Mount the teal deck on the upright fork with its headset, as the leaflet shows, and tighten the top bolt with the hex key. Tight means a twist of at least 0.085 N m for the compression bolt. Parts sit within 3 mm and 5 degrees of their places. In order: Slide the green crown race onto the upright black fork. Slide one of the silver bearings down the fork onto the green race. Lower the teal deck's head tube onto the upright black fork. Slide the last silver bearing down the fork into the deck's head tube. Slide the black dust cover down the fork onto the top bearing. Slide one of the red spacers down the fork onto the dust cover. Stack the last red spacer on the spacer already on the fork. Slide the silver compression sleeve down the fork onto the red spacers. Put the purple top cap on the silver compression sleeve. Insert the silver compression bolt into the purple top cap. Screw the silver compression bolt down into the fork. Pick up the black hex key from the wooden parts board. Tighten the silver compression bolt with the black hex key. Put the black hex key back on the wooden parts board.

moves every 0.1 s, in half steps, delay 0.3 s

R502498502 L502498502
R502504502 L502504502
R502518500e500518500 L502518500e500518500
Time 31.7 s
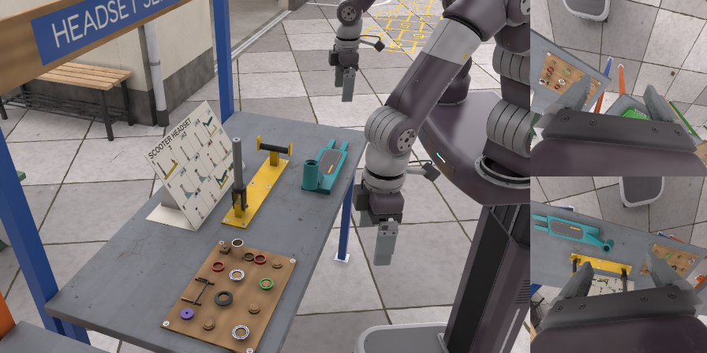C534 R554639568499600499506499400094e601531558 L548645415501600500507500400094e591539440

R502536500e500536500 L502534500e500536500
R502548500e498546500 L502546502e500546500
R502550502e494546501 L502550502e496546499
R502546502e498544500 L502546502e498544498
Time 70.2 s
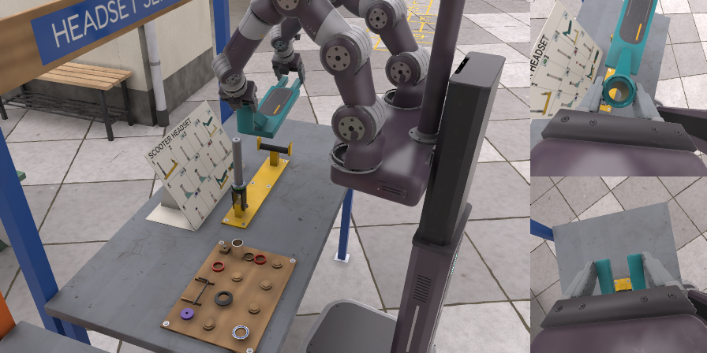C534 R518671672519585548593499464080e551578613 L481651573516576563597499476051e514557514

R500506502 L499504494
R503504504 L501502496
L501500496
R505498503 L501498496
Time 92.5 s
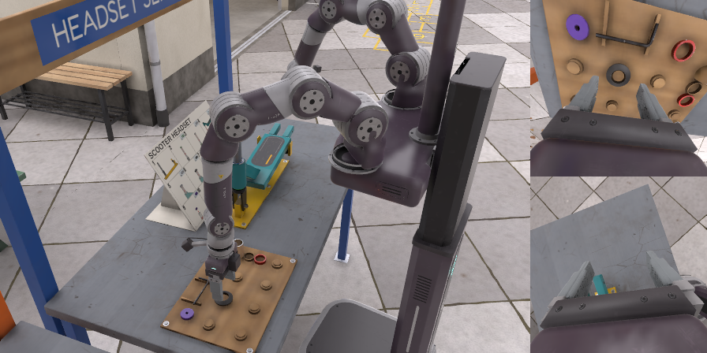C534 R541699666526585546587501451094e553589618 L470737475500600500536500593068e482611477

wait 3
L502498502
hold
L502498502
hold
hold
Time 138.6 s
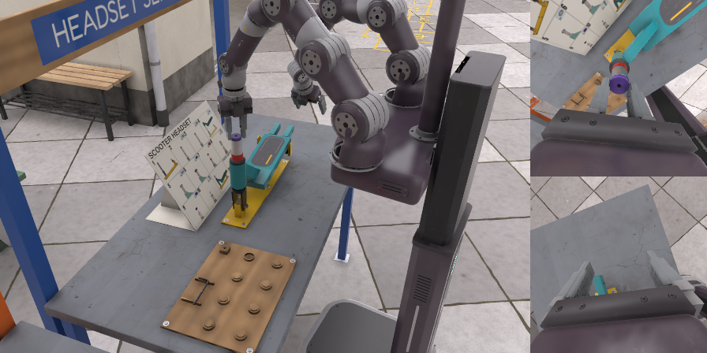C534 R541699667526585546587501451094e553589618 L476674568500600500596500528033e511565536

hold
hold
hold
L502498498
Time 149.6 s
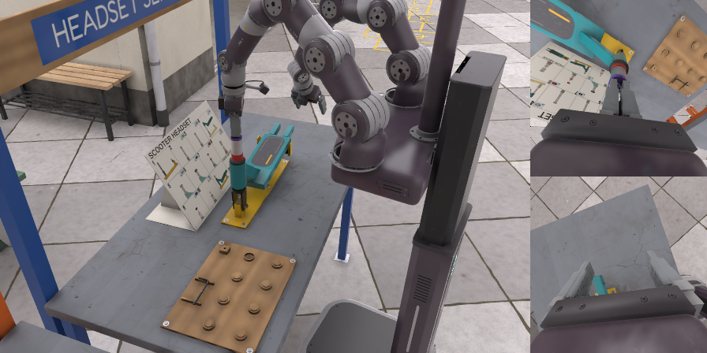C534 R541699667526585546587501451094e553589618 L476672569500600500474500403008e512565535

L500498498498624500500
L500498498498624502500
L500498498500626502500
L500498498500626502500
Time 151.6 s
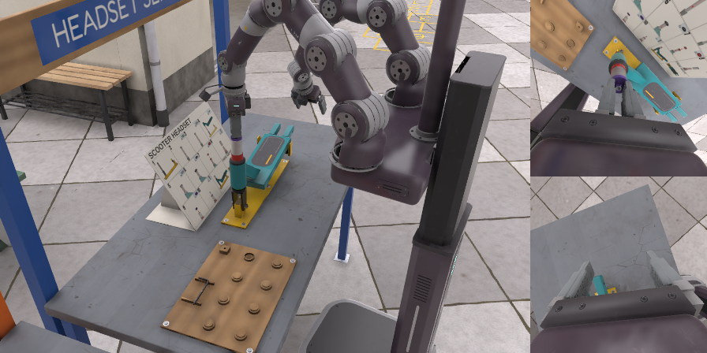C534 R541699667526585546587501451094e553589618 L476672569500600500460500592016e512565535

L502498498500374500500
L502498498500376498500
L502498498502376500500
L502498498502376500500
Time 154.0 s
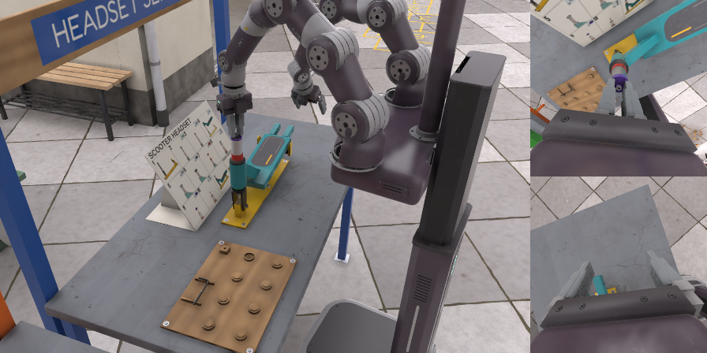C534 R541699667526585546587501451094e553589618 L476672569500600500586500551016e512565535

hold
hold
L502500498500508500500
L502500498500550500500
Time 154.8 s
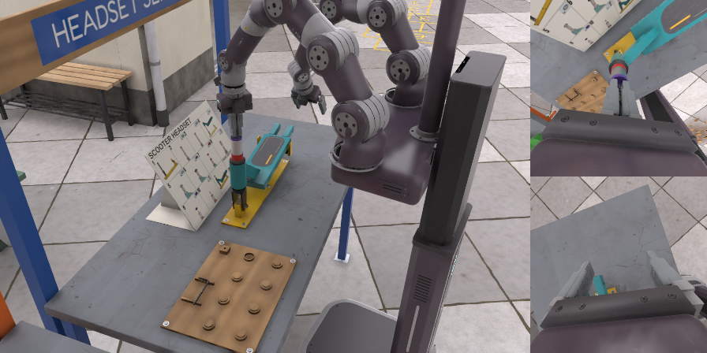C534 R541699667526585546587501451094e553589618 L476671569500600500598500519008e512565535

L499500496500624502500
L500500498500624502500
L500500498498626500500
L500500498498626502500
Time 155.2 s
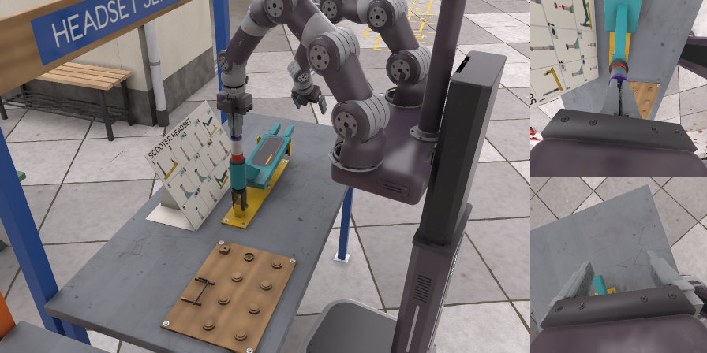C534 R541699667526585546587501451094e553589618 L476671569500600500576500435008e512565534

L500500498500624502500
L500500498500624500500
L500500498500624500500
L500500498500624502500
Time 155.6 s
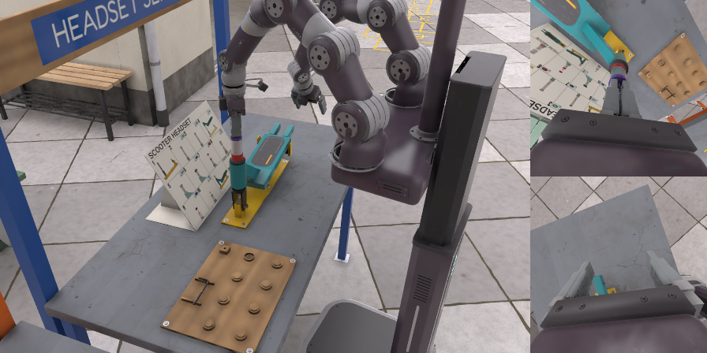C534 R541699667526585546587501451094e553589618 L476671569500600500496500400008e512565534

L500500498500624502500
L500500498498624502500
L500500498498624502500
L500500498500626502500
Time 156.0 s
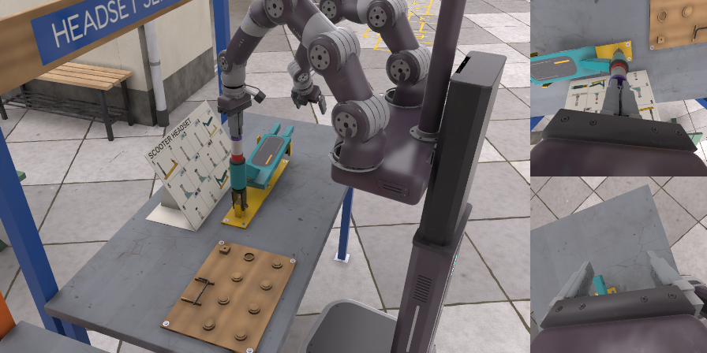C534 R541699667526585546587501451094e553589618 L476672569500600500419501441008e512565534

L500500498500626500500
L500500500500624502500
L500500500500624502500
L500500498500624502500
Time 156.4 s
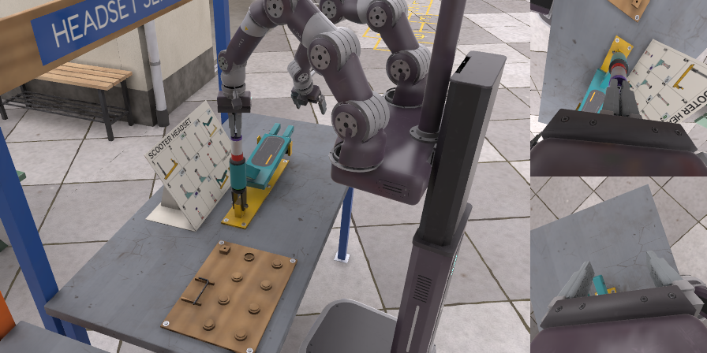C534 R541699667526585546587501451094e553589618 L476672569501600500404500527008e512566534

L500500498500624502500
L502500498500624502500
L502500498500616502510
L502500498500576502508
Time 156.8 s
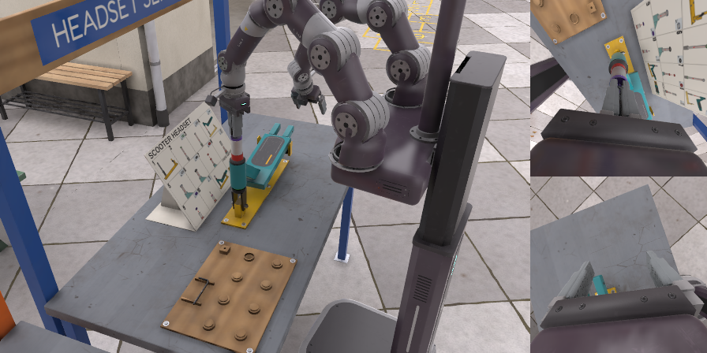C534 R541699667526585546587501451094e553589618 L476672569500600500460500592008e512566534

L502500498
L502498498500504500500
L502498498500492500500
L500498498500450500500
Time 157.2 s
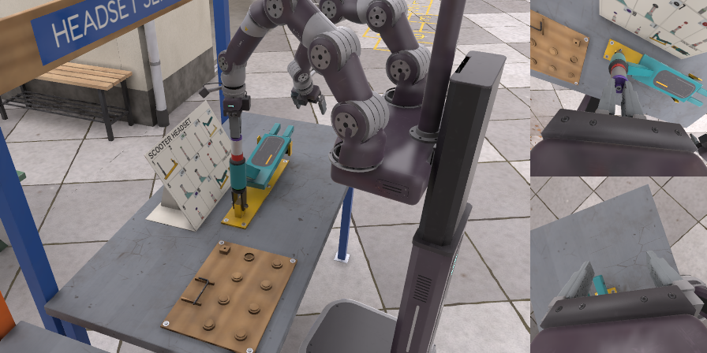C534 R541699667526585546587501451094e553589618 L476672569500600500515500599016e512566534

L500498498500404500500
L502498498500380500500
L502498498502376500500
L502498498502376500500
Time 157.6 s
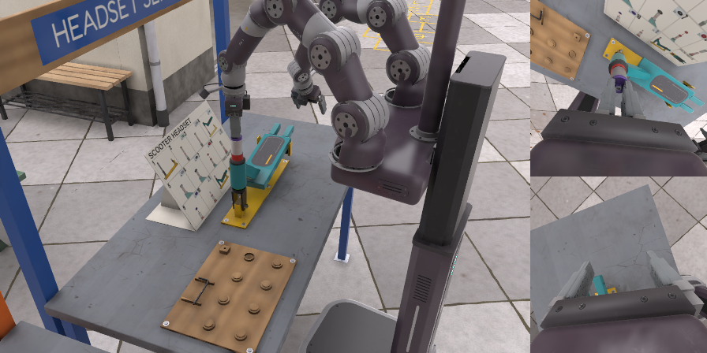C534 R541699667526585546587501451094e553589618 L476672569500600500481500598016e512566534

L502498498502374498500
L502498498500374498500
L502500498500376500500
L502500498500376500500
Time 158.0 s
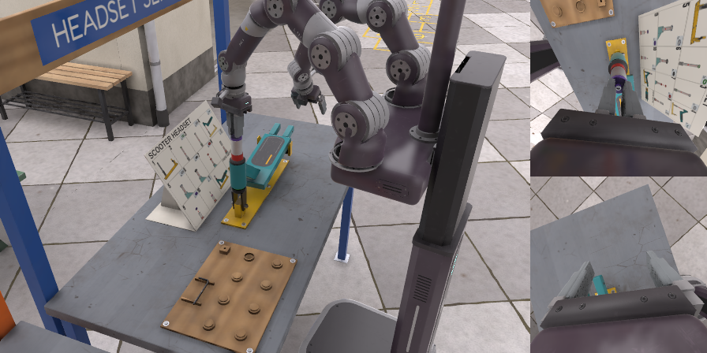C534 R541699667526585546587501451094e553589618 L476672569500600500411500547016e512566534

L502498498502376500500
L500498498502376500500
L502498498502376498500
L502498498500374498500
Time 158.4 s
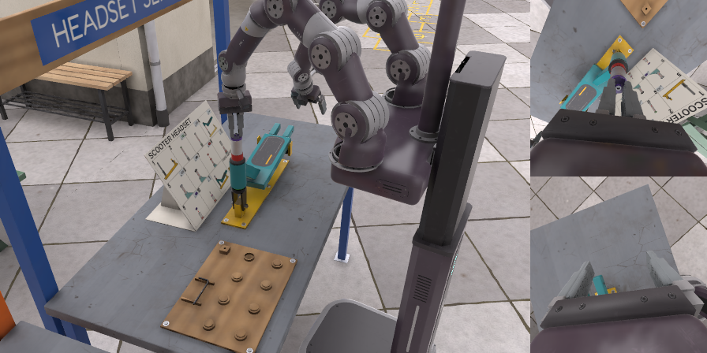C534 R541699667526585546587501451094e553589618 L476672569500600500408500460016e513566534

L502498498500374500500
L502498498500376500500
L502498498502376500500
L502498498502376500500
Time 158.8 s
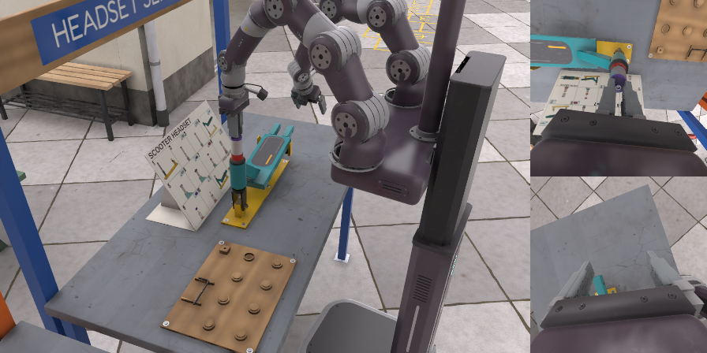C534 R541699667526585546587501451094e553589618 L476672569500600500475500403016e513566534

L502498498502376500500
L502498498502376500500
L500498498500374500500
L502500498500376500500
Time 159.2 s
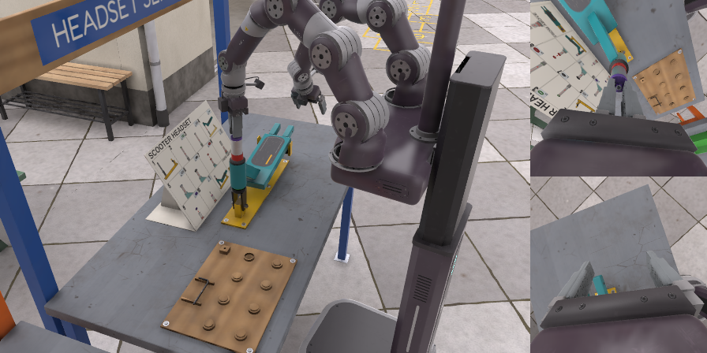C534 R541699667526585546587501451094e553589618 L476672569500600500560500420016e513566534

L502500498502376500500
L502498498502376500500
L502498498502384500500
L502498498500424500500
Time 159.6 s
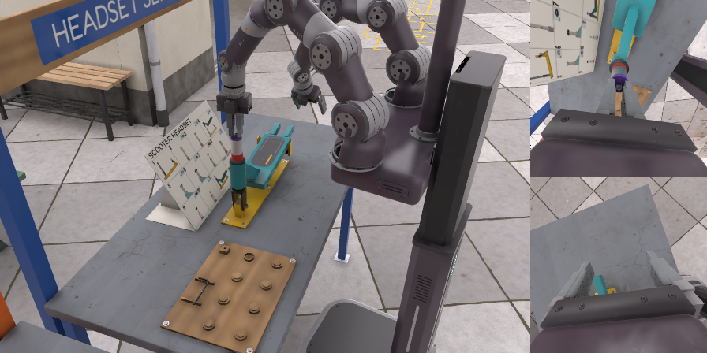C534 R541699667526585546587501451094e553589618 L476672569500600500600500497016e513566534

hold
L500498500500496500500
hold
hold
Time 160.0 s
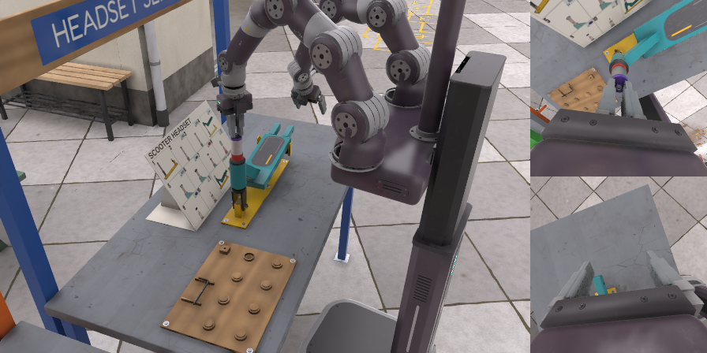C534 R541699667526585546587501451094e553589618 L476672569500600500586500551016e513566534

hold
L500498498500500500484
hold
L500498498
hold
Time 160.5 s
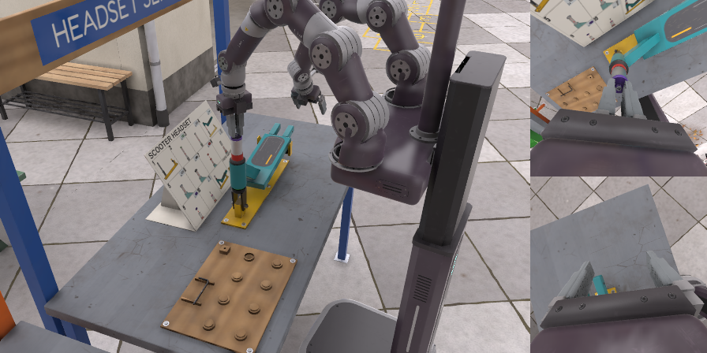C534 R541699667526585546587501451094e553589618 L476672570500600500586500551009e513566534

L500498498500508500500
L500498498500550500500
L500498498500596502500
L500498498500620502500
L500498498500624502500
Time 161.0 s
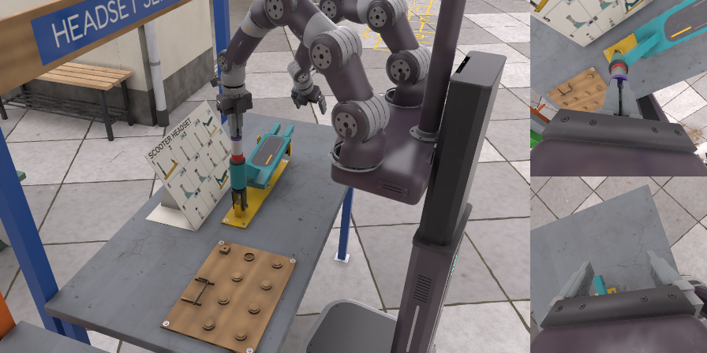C534 R541699667526585546587501451094e553589618 L476672570500600500589500545008e512566534

L500498498500624500500
L498498498500626500500
L498498498500626500500
L498498498500626502500
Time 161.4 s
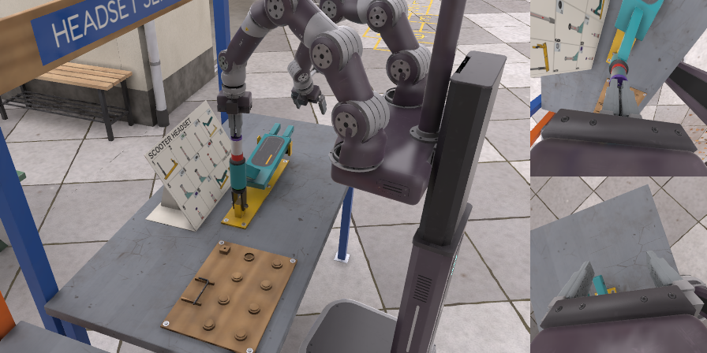C534 R541699667526585546587501451094e553589618 L476672570500600500593500464007e513566534

L498498498500626502500
L498498498500626502500
L498498500500626502500
L496498501500626502500
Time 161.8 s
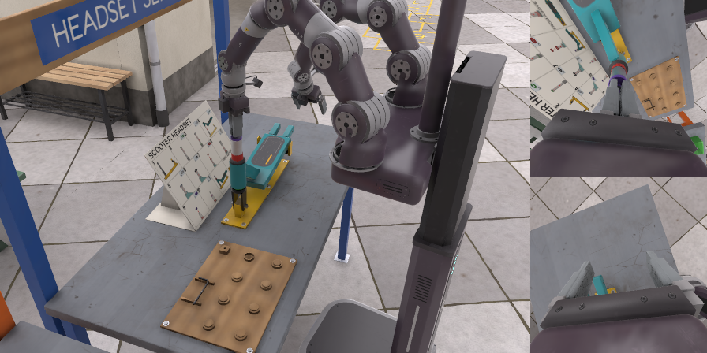C534 R541699667526585546587501451094e553589618 L476672569500600500530500405007e513566534

L496498501500624502500
L496498501500626502500
L498498500500626502500
L498498502500626502500
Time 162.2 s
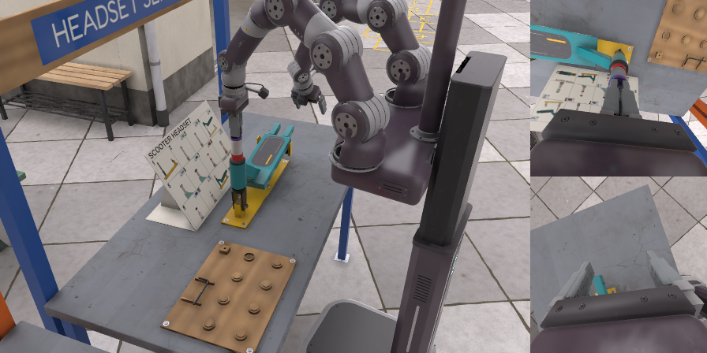C534 R541699666526585546587501451094e553589618 L476672569501600500444500417007e512567534

L498498502500624502500
L498498502502626502500
L498498502502626502500
L500498502500626502500
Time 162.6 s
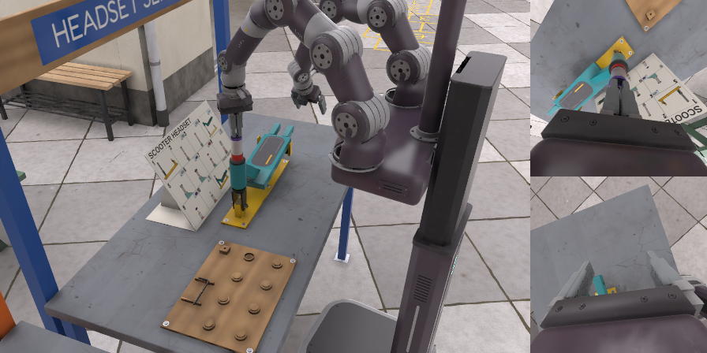C534 R541699667526585546587501451094e553589618 L476672569501600499400501492007e513567534

L500498502500626502500
L500498502500626502500
L500498502502626502500
L500498502502616502510
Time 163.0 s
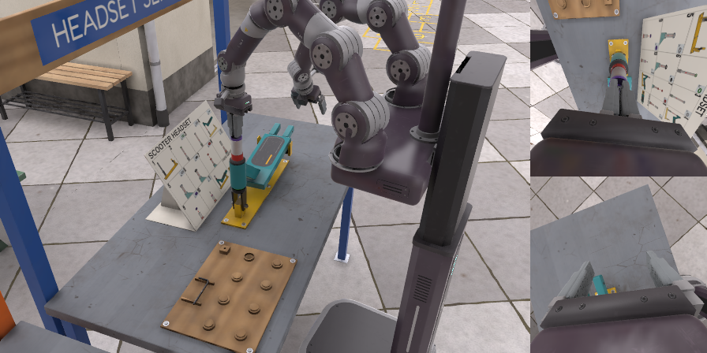C534 R541699667526585546587501451094e553589618 L476672569500600499432501573007e513567534

L500498500500574500508
L502498498500522500500
L502498498502456500500
L502498498502404500500
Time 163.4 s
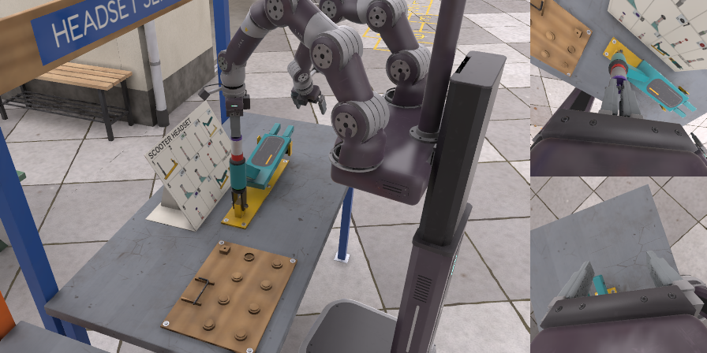C534 R541699667526585546587501451094e553589618 L476672570500600500509500600017e513567534

L502498498500380500500
L502498498500376500500
L502498498500376500500
L502498498500376500500
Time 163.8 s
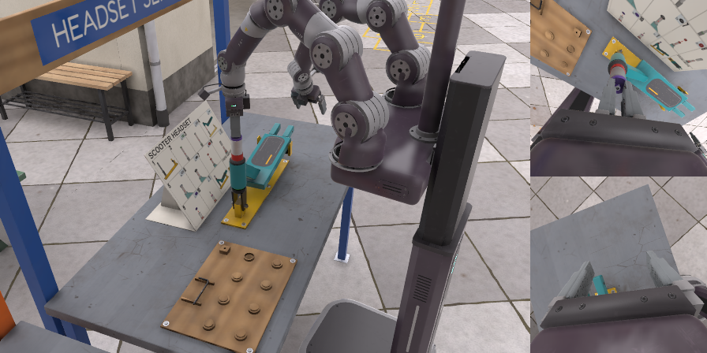C534 R541699667526585546587501451094e553589618 L476672570500600500470500595015e513567534

L502498498502376500500
L502500498502374500500
L502500498502374498500
L502498498500376498500
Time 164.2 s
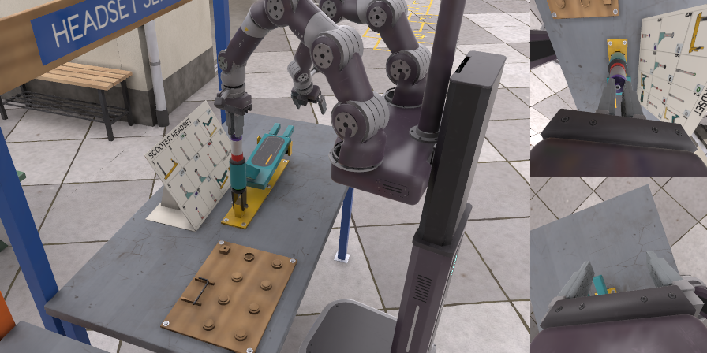C534 R541699667526585546587501451094e553589618 L476672570500600500407500537015e513566534

L502498498500376500500
L502498498500376500500
L502498498502376500500
L500498498502376500500
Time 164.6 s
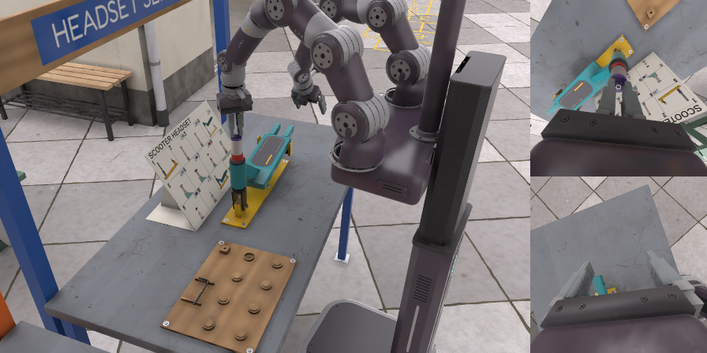C534 R541699667526585546587501451094e553589618 L476672570500600500414500450015e513567534

L502498498502374500500
L502498498502374500500
L502498498502376498500
L502498498500376498500
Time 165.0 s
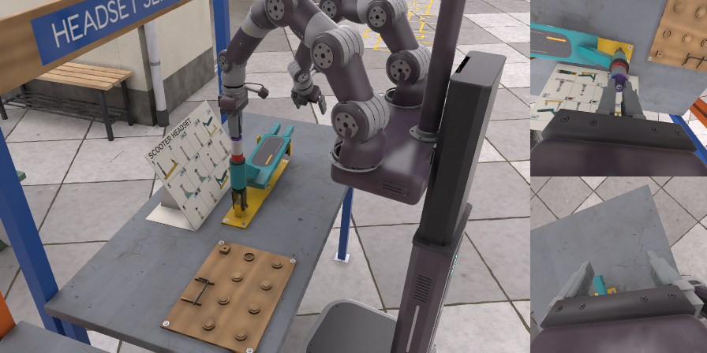C534 R541699667526585546587501451094e553589618 L476672570500600500486500401015e513567534

L502500498500376500500
L502500498500376500500
L502498498502376500500
L500498498502374500500
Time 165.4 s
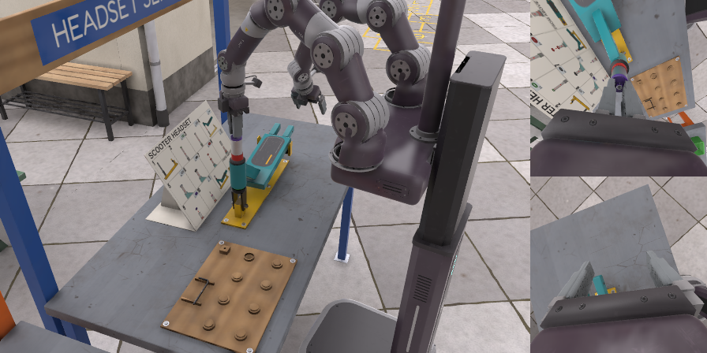C534 R541699667526585546587501451094e553589618 L476672570500600500569500427015e513567534

L502498498500376500500
L502498498500384500500
L502498498500426500500
L502498498500470500500
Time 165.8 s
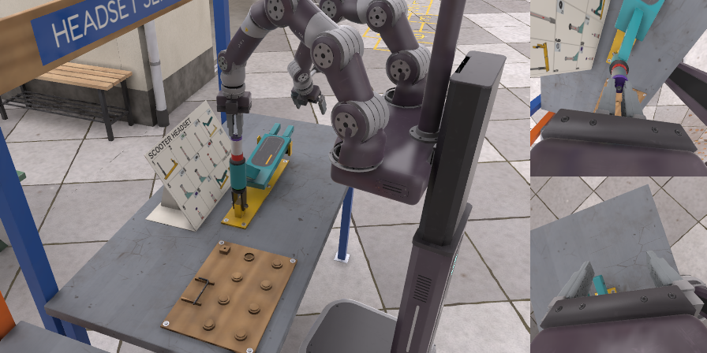C534 R541699667526585546587501451094e553589618 L476672570500600500600500509015e513567534

hold
hold
hold
hold
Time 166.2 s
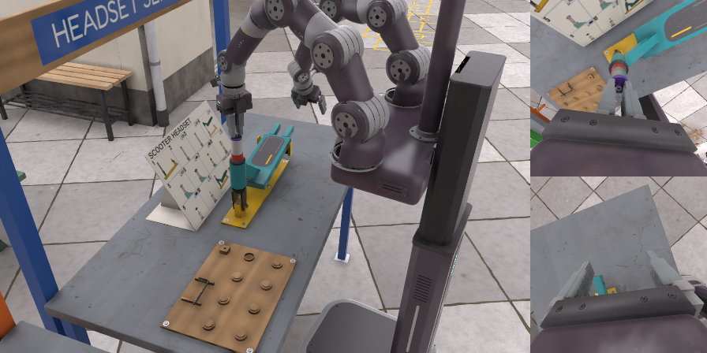C534 R541699667526585546587501451094e553589618 L476672570500600500586500551015e513567534

Le493488505
Le493488505
L501498496
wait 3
L500500498500500500484
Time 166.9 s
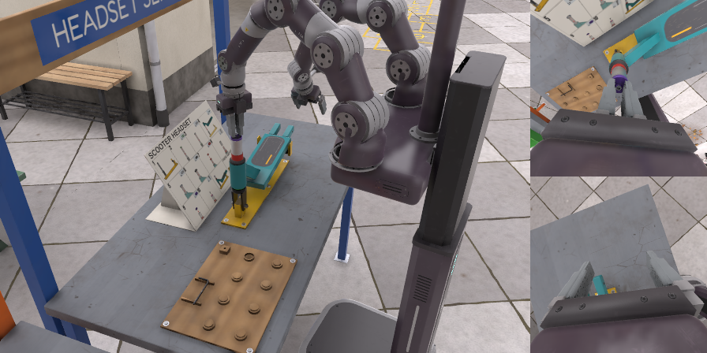C534 R541699667526585546587501451094e553589618 L476672569500600500586500551015e513567534

hold
L502498498
hold
L500498498500526502500
L500498498500574502500
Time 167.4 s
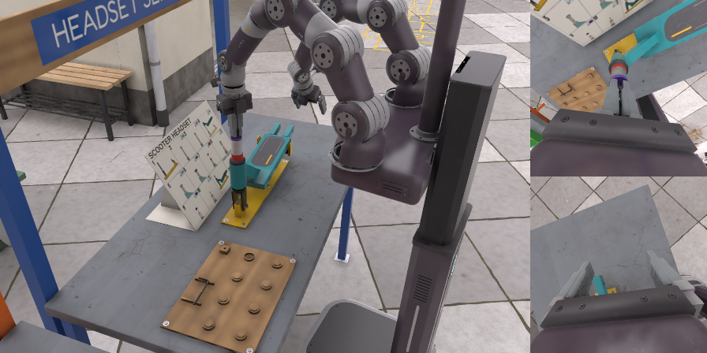C534 R541699667526585546587501451094e553589618 L476672569500600500586500551008e513567534

L500498498500612500500
L500498498500624500500
L500498498500624500500
L500498498500624502500
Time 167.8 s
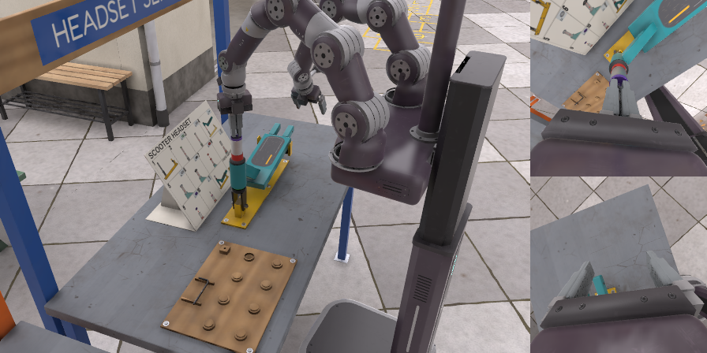C534 R541699667526585546587501451094e553589618 L476672570500600500600500507007e513567534

L500498498500624502500
L498498498500624500500
L498498498500624500500
L498498498500624502500
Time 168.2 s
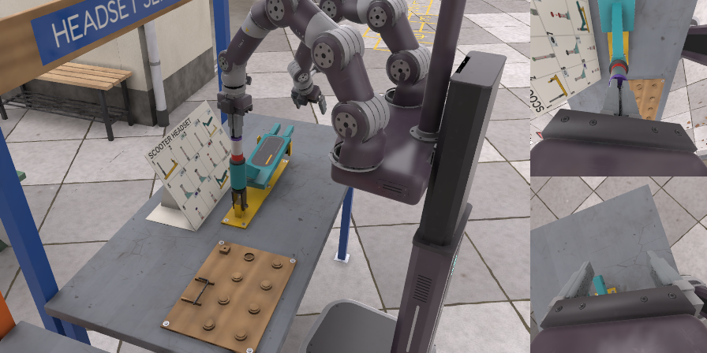C534 R541699667526585546587501451094e553589618 L476672569500600500568500427007e513567534

L498498498500624502500
L498498498500626502500
L498496498500626502500
L498496498500624502500
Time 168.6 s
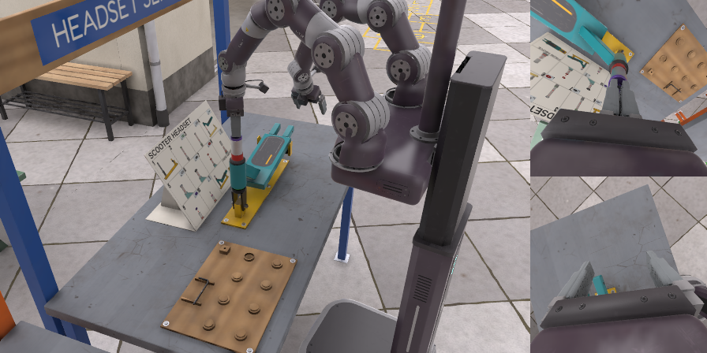C534 R541699667526585546587501451094e553589618 L476672569500600500485500401007e513567534

L498496498500624502500
L498496498500624502500
L498496500500624502500
L498496500500624502500
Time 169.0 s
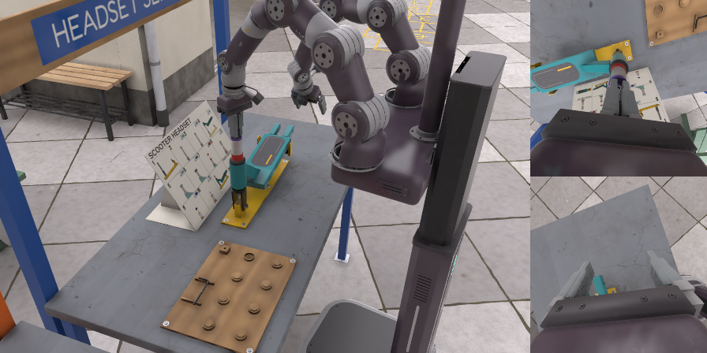C534 R541699667526585546587501451094e553589618 L476672569501600500413500450007e513567534

L498496500500624502500
L500496500500624502500
L500496500500624502500
L500496500500624502500
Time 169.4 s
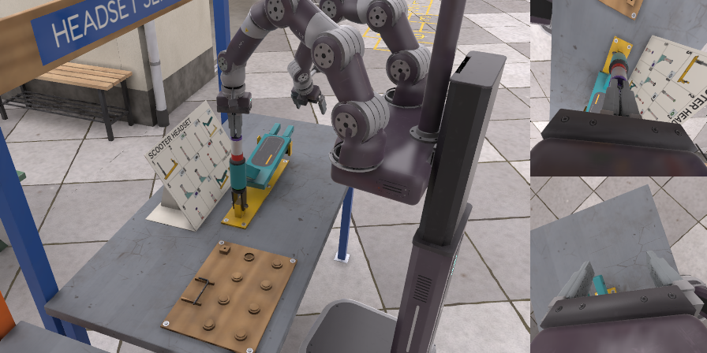C534 R541699667526585546587501451094e553589618 L476672569501600500407501537007e513567534

L500496500500624502500
L500496498500626502500
L500496498500598502510
L500496498500550500508
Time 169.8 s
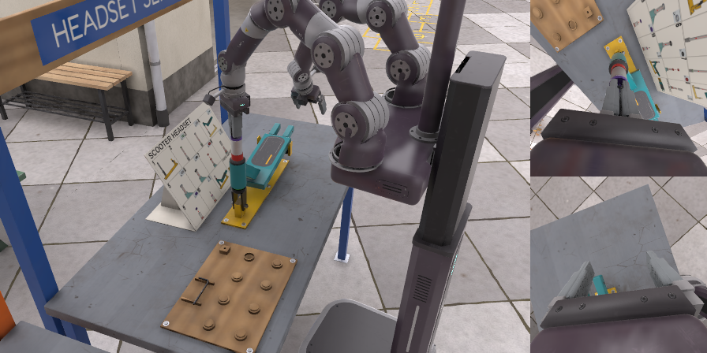C534 R541699667526585546587501451094e553589618 L476672569500600500471500596007e513567534

hold
hold
hold
hold
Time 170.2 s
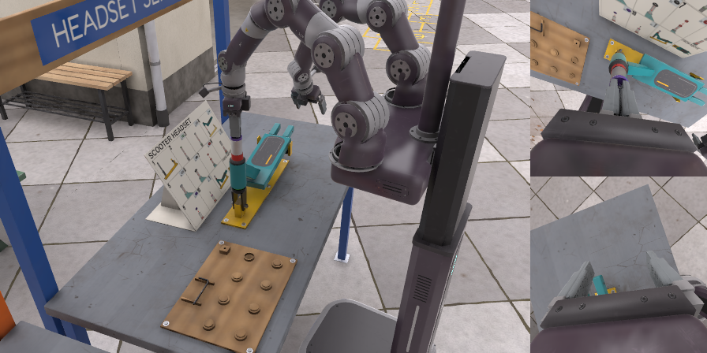C534 R541699667526585546587501451094e553589618 L476672569500600500515500599007e513567534

L502500498502474500500
L502500498502426500500
L502498498500390500500
L502498498500376500500
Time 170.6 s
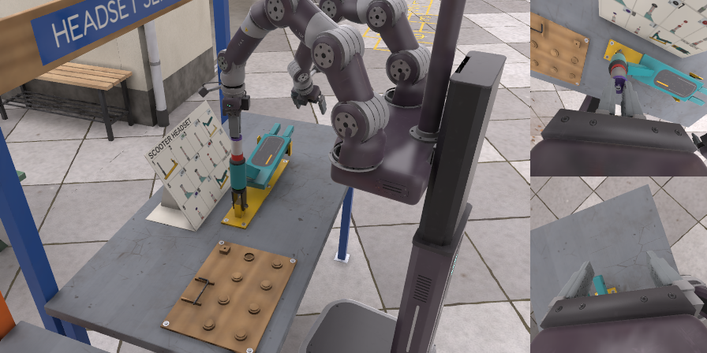C534 R541699667526585546587501451094e553589618 L476672570500600500509500600015e513567534

L502498498500376500500
L502498498500376500500
L502498498502376500500
L502498498502374500500
